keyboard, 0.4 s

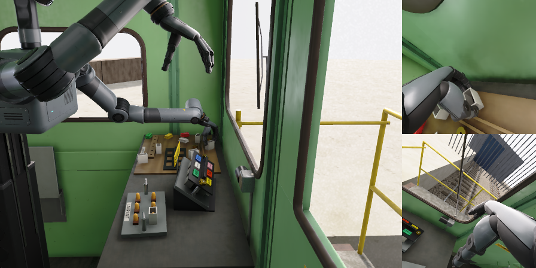R -37 120 947, 0 100 0, 100 0 -6, 96, tips 17 -13 122, 29 106 123, 6 107 125, -18 107 121. L 52 590 1666, 0 100 -1, -71 -1 -71, 40, tips 17 -18 123, 26 -74 124, 6 -75 124, -13 -40 66. Base. Camera 639, 0 31 95, 100 -1 0

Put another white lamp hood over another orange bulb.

L> a6 r22 s16 e1 x16 thumb 0 -5 -1 index -1 4 0 middle 0 4 -1 ring 0 0 -2
